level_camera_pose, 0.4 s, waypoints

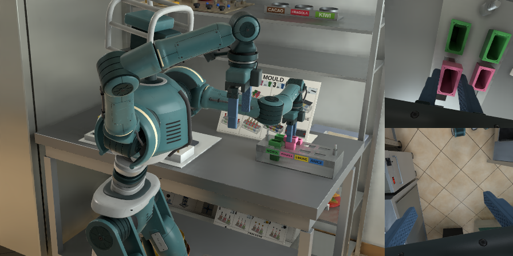R 120 438 1213, 0 100 0, 33 0 94, 110. L 404 810 1988, 0 100 -1, 49 0 87, 29. Base. Camera 930, 1 36 93, 100 -2 0
R530610553500600500533500594110 L601702747500600499549500587029 B500500500

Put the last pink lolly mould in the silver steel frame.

L601710747501600500549500587023
